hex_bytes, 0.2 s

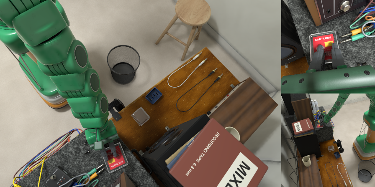R -36 691 -12, 26 71 -65, -91 -4 -41, 21. Camera 1568, 10 95 30, 99 -11 0

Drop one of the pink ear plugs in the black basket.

8017FF7FF800800800D02
